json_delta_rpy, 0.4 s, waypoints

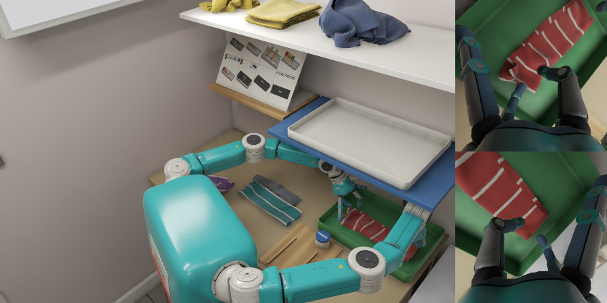R 699 -254 83, 29 18 -94, 25 -96 -11, 31, tips 0 -23 123, 96 0 109, 0 22 123, -96 0 109. L 647 -34 89, 30 -43 -85, 22 -84 50, 31, tips 0 22 123, 94 0 111, 0 -22 123, -95 0 110. Base. Camera -170 -796 1153, 31 75 -59, 90 -43 -8

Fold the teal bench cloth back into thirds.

{"right": {"position": {"x": -1.0, "y": -0.3, "z": 4.9}, "rotation": {"roll": 0.9, "pitch": -0.5, "yaw": -0.1}, "index": {"index_x": 0.3, "index_y": 0.0, "index_z": -0.2}, "middle": {"middle_x": 0.0, "middle_y": 0.6, "middle_z": 0.4}, "ring": {"ring_x": -0.3, "ring_y": 0.0, "ring_z": -0.2}}, "left": {"position": {"x": -0.4, "y": -0.8, "z": 5.9}, "rotation": {"roll": -0.2, "pitch": -0.5, "yaw": -0.2}, "grip": 0.25, "thumb": {"thumb_x": 0.0, "thumb_y": 0.6, "thumb_z": 0.4}, "index": {"index_x": 2.8, "index_y": 0.0, "index_z": -3.3}, "middle": {"middle_x": 0.0, "middle_y": -0.8, "middle_z": -0.1}, "ring": {"ring_x": -2.0, "ring_y": 0.0, "ring_z": -1.9}}}
